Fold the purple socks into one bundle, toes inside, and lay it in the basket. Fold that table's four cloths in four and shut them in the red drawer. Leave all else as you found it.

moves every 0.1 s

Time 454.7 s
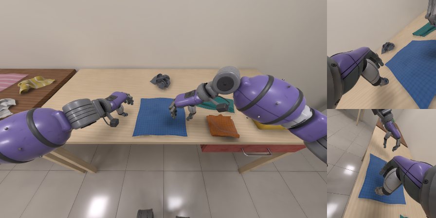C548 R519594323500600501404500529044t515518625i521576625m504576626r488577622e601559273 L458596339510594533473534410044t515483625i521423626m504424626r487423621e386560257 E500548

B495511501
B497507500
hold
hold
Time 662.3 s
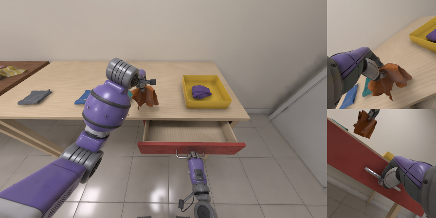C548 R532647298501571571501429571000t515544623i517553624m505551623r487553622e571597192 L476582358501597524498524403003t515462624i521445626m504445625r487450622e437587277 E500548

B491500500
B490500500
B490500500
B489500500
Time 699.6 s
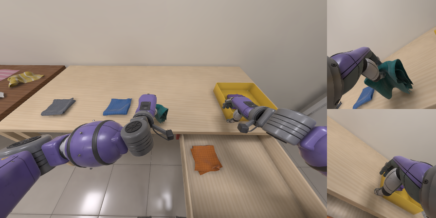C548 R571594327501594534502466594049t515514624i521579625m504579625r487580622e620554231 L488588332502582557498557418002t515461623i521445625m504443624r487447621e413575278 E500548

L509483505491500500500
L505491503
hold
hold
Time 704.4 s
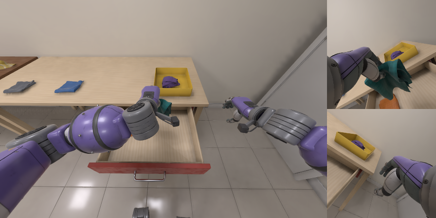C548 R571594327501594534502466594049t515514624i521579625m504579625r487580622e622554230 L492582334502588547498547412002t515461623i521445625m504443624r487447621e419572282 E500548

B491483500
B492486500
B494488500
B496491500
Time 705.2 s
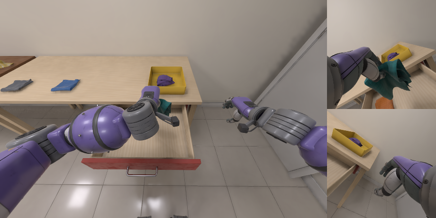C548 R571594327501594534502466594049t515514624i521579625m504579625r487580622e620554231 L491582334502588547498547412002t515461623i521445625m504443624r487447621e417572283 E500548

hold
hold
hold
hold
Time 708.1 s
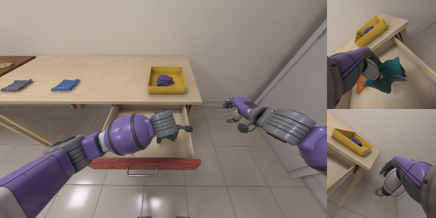C548 R571594327501594534502466594049t515514624i521579625m504579625r487580622e620554231 L504617325500600502499502400002t515461623i520445625m504443624r487447621e431583280 E500548

L501512492493500499500
L501515492491500499500
L500516494490500500500
L500517497490500500500
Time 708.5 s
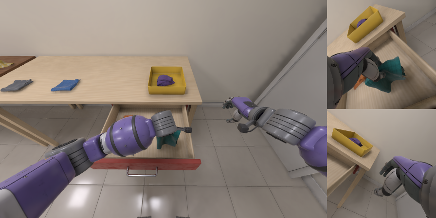C548 R571594327501594534502466594049t515514624i521579625m504579625r487580622e620554231 L504623321500599490499490401002t515461623i520445625m504443624r487447621e432584279 E500548

L500516502491500500500
L500515507493500500500
L500514511494500500500
L500513514496500500500
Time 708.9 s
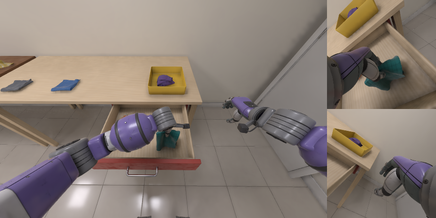C548 R571594327501594534502466594049t515514624i521579625m504579625r487580622e620554231 L504629323500598478499478402002t515461623i520445625m504443624r487447621e434585279 E500548

L500511516498500500500
L500509517
L500507517e504495506
L499507517
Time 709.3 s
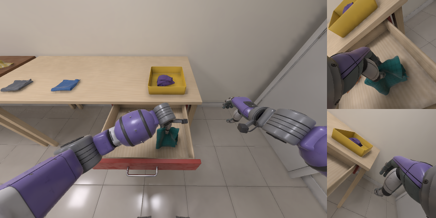C548 R571594327501594534502466594049t515514624i521579625m504579625r487580622e620554231 L504634330500597476499476403002t515461623i520445625m504443624r487447621e437583281 E500548

L499507517
L500507517502500500500
L501507516503500500500
L500507516503500500500
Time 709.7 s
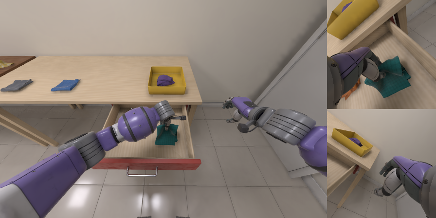C548 R571594327501594534502466594049t515514624i521579625m504579625r487580622e620554231 L504637337500598478499478402002t515461623i520445625m504443624r487447621e440582283 E500548

L500507516503500500500
L500507517503500499500
L500508517504500500500
L499507516505500500500
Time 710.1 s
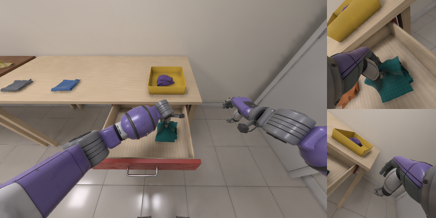C548 R571594327501594534502466594049t515514624i521579625m504579625r487580622e620554231 L504640345500598482498482402002t515461623i520445625m504443624r487447621e443582284 E500548

L500507515505500500500
L500508515506500500500
L500508516506500500500
L500509515506500500500
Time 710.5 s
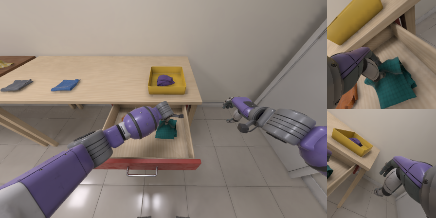C548 R571594327501594534502466594049t515514624i521579625m504579625r487580622e620554231 L504643351500599489498489401002t515461623i520445625m504443624r487447621e446582284 E500548

L500508515507500500500
L500509515507500500500
L500509515508500500500
L500508514508500500500
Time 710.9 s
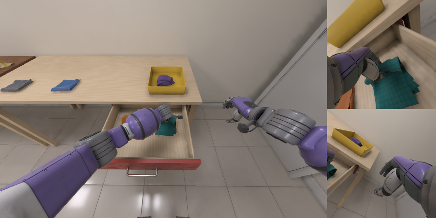C548 R571594327501594534502466594049t515514624i521579625m504579625r487580622e620554231 L505647359500600500498500400002t515461623i520445625m504443624r487447621e449582284 E500548

L500507512506500500500
L500505509504500499500
L500502504503500499500
Le498499502
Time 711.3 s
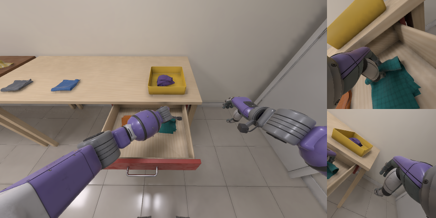C548 R571594327501594534502466594049t515514624i521579625m504579625r487580622e620554231 L505649363501600507498507400002t515461623i521445625m504443624r487447621e451582284 E500548

L500500500
hold
hold
L500502501504500501500
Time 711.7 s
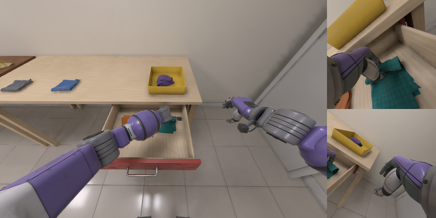C548 R571594327501594534502466594049t515514624i521579625m504579625r487580622e620554231 L505649363501600508498508400002t515461623i520445625m504443624r487447621e451582284 E500548

L501504502509499501500
L501505502511499500500
L500505503512500500500
L499503503511500500500t500497500i500502499m500500501r500498500
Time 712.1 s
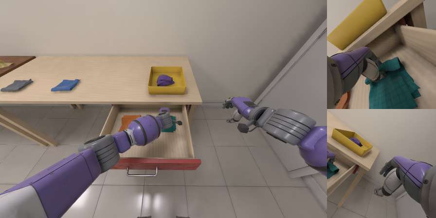C548 R571594327501594534502466594049t515514624i521579625m504579625r487580622e620554231 L505651364500597522499522403002t515461623i521444625m504443624r487447621e451585281 E500548

L500501504510500500500t500503501i500498500m500497501r500494500
L500500504510500500500t500509502i500494500m500494501r501491500
L500500503509500500500t500507501i500497500m500497500r501494500
L499500502508500500500t500511501i500493500m500494500r500492500
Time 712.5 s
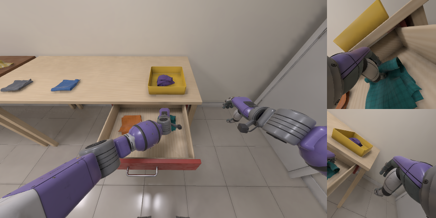C548 R571594327501594534502466594049t515514624i521579625m504579625r487580622e620554231 L505651366500593536499536407013t515467624i521439625m504438626r488439621e452587279 E500548

L500499502508500500500t500505501i500498500m500499500r500497500
L500499502508500500500t500509500i500494500m500494500r500494500
L500499502508500500500t500505500i500498500m500498500r500498500
L500499502508500500500t500509500i500494500m500494500r500494500
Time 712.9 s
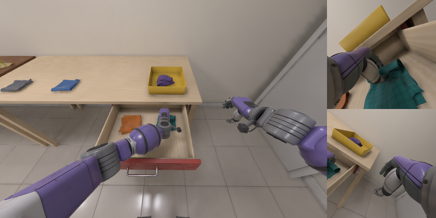C548 R571594327501594534502466594049t515514624i521579625m504579625r487580622e620554231 L505650368500588547499547412026t515475624i521434625m504434625r488433621e452589277 E500548

L500498501508500500500t500505500i500498500m500498500r500498500
L500494498507500500500t500506500i500496500m500496500r500496500
L500489494505500500500
L500483489502500500500t500502500i500497500m500497500r500497500e483501498
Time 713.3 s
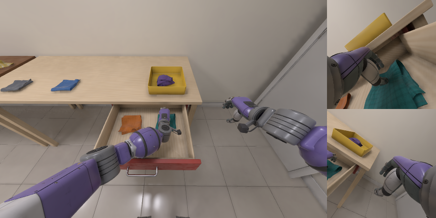C548 R571594327501594534502466594049t515514624i521579625m504579625r487580622e620554231 L505647367501583555499555417037t515481624i521429626m504429625r488429621e451590275 E500548

L500480485498500500500t500499500i500497500m500497500r500497500e478501498
L500475481495500500500t500499500i500497500m500497500r500497500e475500498
L499470478492500500500e475498499
L495464480490500500500e475493502
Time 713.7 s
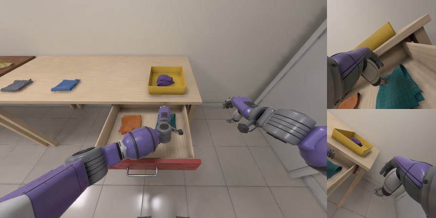C548 R571594327501594534502466594049t515514624i521579625m504579625r487580622e620554231 L504636359501587550499550413040t515481624i521426626m503426626r488425621e441590275 E500548

L489462484488500500500e475490506
L481460489487500500500e473485509
L474459494486500501500e472481511
L466461499485500501500e471477511
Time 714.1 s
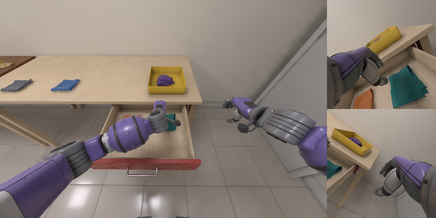C548 R571594327501594534502466594049t515514624i521579625m504579625r487580622e620554231 L497620353500594533499533406040t515481624i521426626m503426626r488425621e429584278 E500548

L462467502485500500500e470476509
L456469507486500500500e469474507
L454474510488500500500e472475505
L454478512490500500500e473477501
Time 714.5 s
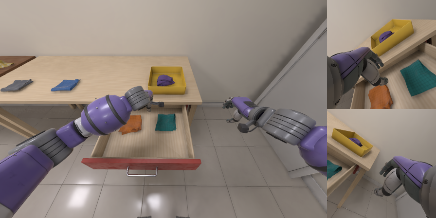C548 R571594327501594534502466594049t515514624i521579625m504579625r487580622e620554231 L479607355500599514498514401040t515481624i521426626m503426626r488425621e416574281 E500548

L454484511493500500500e475481498
L456489509496500500500e476485493
L460494507e478489490
L468497505
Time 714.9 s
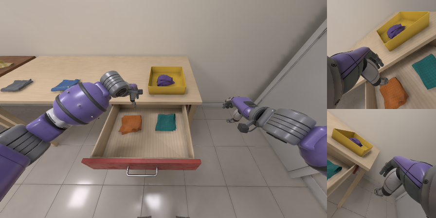C548 R571594327501594534502466594049t515514624i521579625m504579625r487580622e620554231 L462602358500600507498507400040t515481624i521426626m503426626r488425621e406567279 E500548

L479500503
L489500502
hold
hold
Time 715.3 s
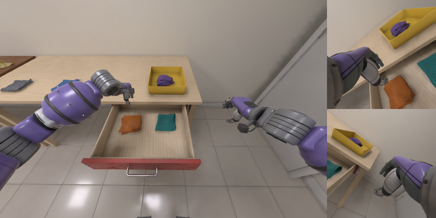C548 R571594327501594534502466594049t515514624i521579625m504579625r487580622e620554231 L455602360500600507498507400040t515481624i521426626m503426626r488425621e403566277 E500548

hold
R495501506499500500500
R489502513497500500500t500501500i500499500r500499500
R481504522494500500500t500506500i500497500m500499500
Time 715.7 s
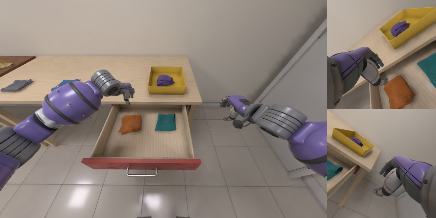C548 R569595330501595532502468595049t515515624i521579625m504579625r487580622e618559234 L455602360500600507498507400040t515481624i521426626m503426626r488425621e403566277 E500548

R476504527493500500500t500502500i500498500m500498500r500498500
R473504529493500500500t500505500i500497500
R473504530493500500500t501500500i500499500m500498500r500498500
R474505529493499500500t500503500i500498500m500499500r500498500
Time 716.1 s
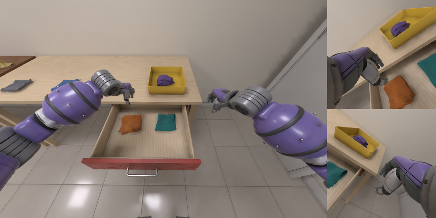C548 R557597343500598520502480598042t515519624i521576625m504576625r487577622e606572252 L455602360500600507498507400040t515481624i521426626m503426626r488425621e403566277 E500548

R474505530493499500500t500499500i500499500m500498500r500498500
R474505530493500500500t500504500i500497500m500499500
R475504528494500500500t500499500i500499500m500498500r500498500
R480503522495500500500t500499500r500499500
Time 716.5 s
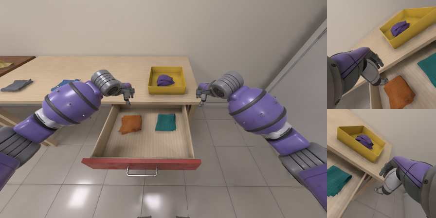C548 R546599355500600510501490600039t515520624i521573625m504575625r488575622e592575268 L455602360500600507498507400040t515481624i521426626m503426626r488425621e403566277 E500548

R485502516496500500500t500499500i500501500
R492501509
hold
hold
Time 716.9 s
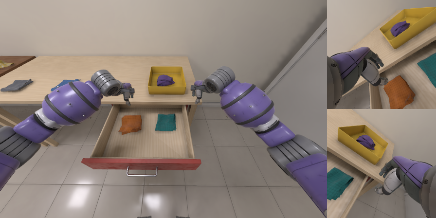C548 R543599358500600507501493600040t515519624i521574625m504574625r488575622e587575273 L455602360500600507498507400040t515481624i521426626m503426626r488425621e403566277 E500548

hold
hold
B500502500
B501503500
B502505500
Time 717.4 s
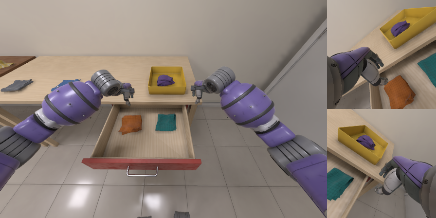C548 R543599358500600507501493600040t515519624i521574625m504574625r488575622e587575273 L454602360500600507498507400040t515481624i521426626m503426626r488425621e402566277 E500548

B502507500
B502508500
B502510500
B502511500
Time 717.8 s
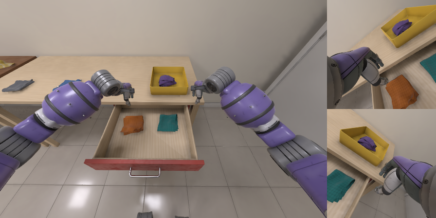C548 R544599358500600507501493600040t515519624i521574625m504574625r488575622e587575273 L455602360500600507498507400040t515481624i521426626m503426626r488425621e402566277 E500548

B503513500
B504515500
B504516500
B504517500
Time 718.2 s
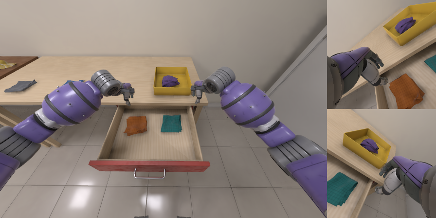C548 R544599358500600507501493600040t515519624i521574625m504574625r488575622e587575273 L455602360500600507498507400040t515481624i521426626m503426626r488425621e403566277 E500548

B505519500
B505521500
B505522500
B506523500
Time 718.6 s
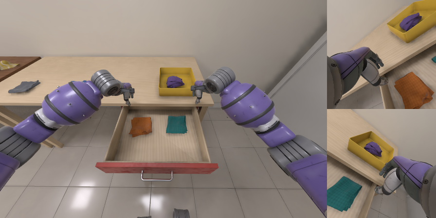C548 R544599358500600507501493600040t515519624i521574625m504574625r488575622e587575273 L455602360500600507498507400040t515481624i521426626m503426626r488425621e403566277 E500548

B506524500
L500500500 B506526500
B507527500
B507529500
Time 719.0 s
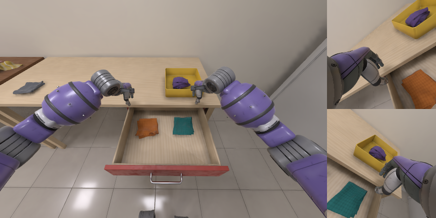C548 R544599358500600507501493600040t515519624i521574625m504574625r488575622e586575274 L455602360500600507498507400040t515481624i521426626m503426626r488425621e401566277 E500548

B507530500
B507531500
B508532500
B509533500
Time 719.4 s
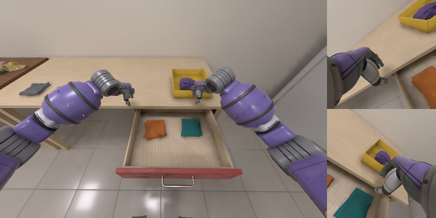C548 R543599358500600507501493600040t515519624i521574625m504574625r488575622e587575273 L454602360500600507498507400040t515481624i521426626m503426626r488425621e403566277 E500548

B509534500
B508535500
B508536500
B509537500
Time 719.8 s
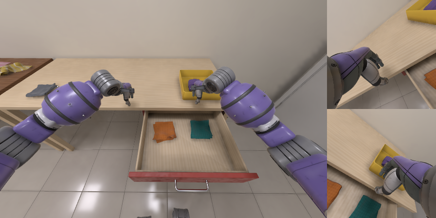C548 R543599358500600507501493600040t515519624i521574625m504574625r488575622e587575273 L454602360500600507498507400040t515481624i521426626m503426626r488425621e403566277 E500548

B510538500
B509538500
B509538500
B510539500
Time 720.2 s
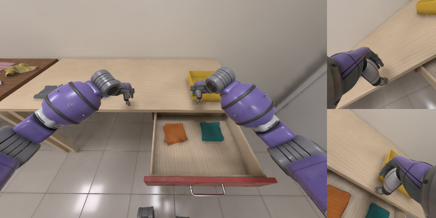C548 R544599358500600507501493600040t515519624i521574625m504574625r488575622e587575273 L454602360500600507498507400040t515481624i521426626m503426626r488425621e403566277 E500548

B510540500
B510540500
B510540500
B510541500
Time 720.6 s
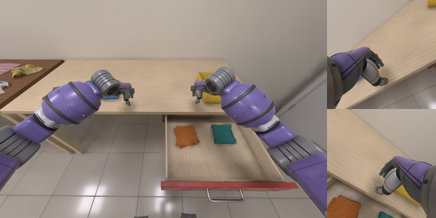C548 R543599358500600507501493600040t515519624i521574625m504574625r488575622e587575273 L454602360500600507498507400040t515481624i521426626m503426626r488425621e403566277 E500548

B510541500
B510541499
B510542499
B510541500
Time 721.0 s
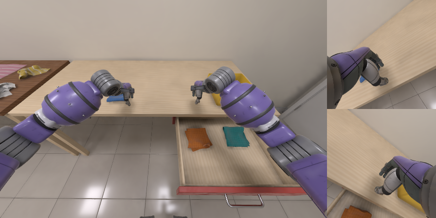C548 R544599358500600507501493600040t515519624i521574625m504574625r488575622e585575274 L454602360500600507498507400040t515481624i521426626m503426626r488425621e401566277 E500548

B510541501
B510541500
B510541500
B510541500
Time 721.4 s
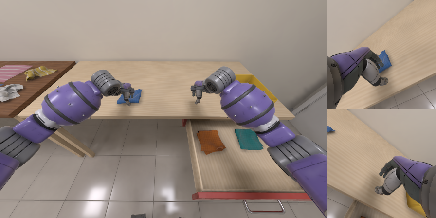C548 R544599358500600507501493600040t515519624i521574625m504574625r488575622e587575273 L454602360500600507498507400040t515481624i521426626m503426626r488425621e403566277 E500548

B510541500
B510541500
B510540500
B510540500
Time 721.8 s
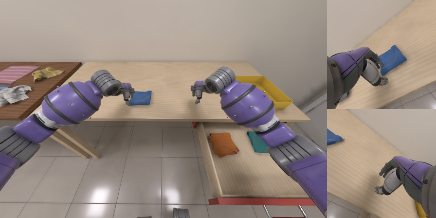C548 R543599358500600507501493600040t515519624i521574625m504574625r488575622e587575273 L454602360500600507498507400040t515481624i521426626m503426626r488425621e403566277 E500548

B509539500
B509539500
B509538500
B509536500
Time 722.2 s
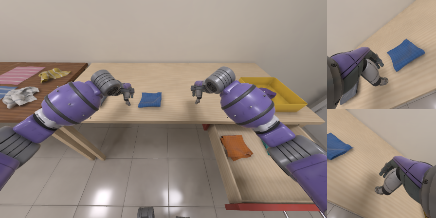C548 R544599358500600507501493600040t515519624i521574625m504574625r488575622e588575273 L455602360500600507498507400040t515481624i521426626m503426626r488425621e403566277 E500548

B509536500
B509536500
B509535500
B508534500
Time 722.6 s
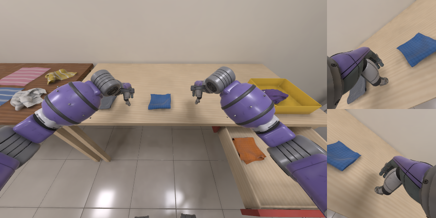C548 R544599358500600507501493600040t515519624i521574625m504574625r488575622e587575273 L455602360500600507498507400040t515481624i521426626m503426626r488425621e403566277 E500548

B508533500
B508531500
B507530500
B507530500
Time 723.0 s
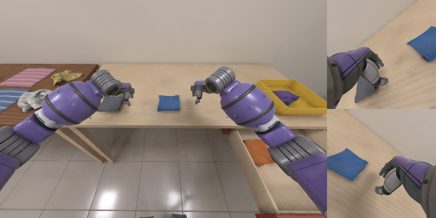C548 R544599358500600507501493600040t515519624i521574625m504574625r488575622e586575274 L455602360500600507498507400040t515481624i521426626m503426626r488425621e401566277 E500548

B507529499
B507527500
B506525500
B506524500
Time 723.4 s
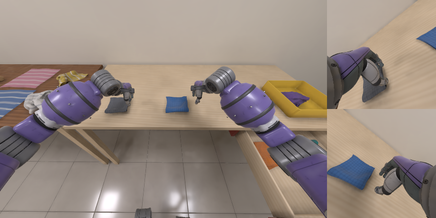C548 R544599358500600507501493600040t515519624i521574625m504574625r488575622e587575273 L455602360500600507498507400040t515481624i521426626m503426626r488425621e403566277 E500548

B506523500
B505522500
B505520500
B504518500
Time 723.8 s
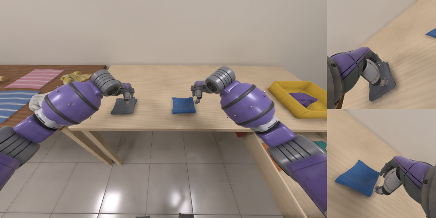C548 R544599358500600507501493600040t515519624i521574625m504574625r488575622e587575273 L455602360500600507498507400040t515481624i521426626m503426626r488425621e403566277 E500548

B504516500
B504515500
B504514500
B503513500
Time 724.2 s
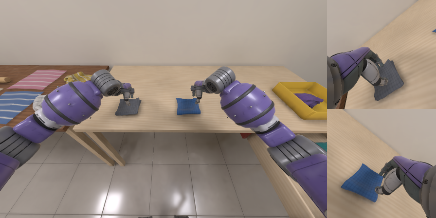C548 R544599358500600507501493600040t515519624i521574625m504574625r488575622e587575273 L454602360500600507498507400040t515481624i521426626m503426626r488425621e403566277 E500548

B502511500
B502509500
B502507500
B502506500
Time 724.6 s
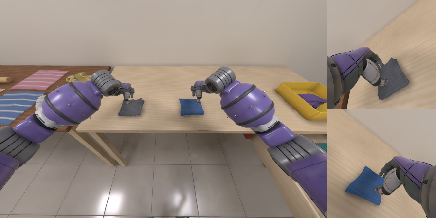C548 R544599358500600507501493600040t515519624i521574625m504574625r488575622e587575273 L455602360500600507498507400040t515481624i521426626m503426626r488425621e403566277 E500548

B501504500
B500502500
hold
hold
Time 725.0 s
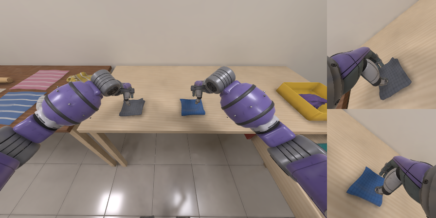C548 R544599358500600507501493600040t515519624i521574625m504574625r488575622e587575273 L455602360500600507498507400040t515481624i521426626m503426626r488425621e403566277 E500548

hold
hold
R499504503 L499503502
R498508507499500500500 L499507505499500500500
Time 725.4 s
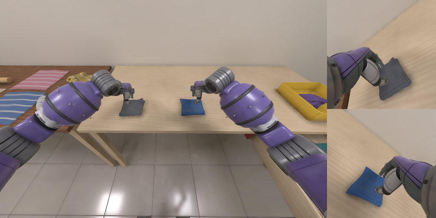C548 R543601359500600507501493600040t515519624i521574625m504574625r488575622e587575274 L454603360500600507499507400040t515481624i521426626m503426626r488425621e403566277 E500548

R496514510 L499512508
R496518512498500500500 L498515509499500500500
R497520511 L498518508498499500500
R498520509499500500500 L499518506498499500500
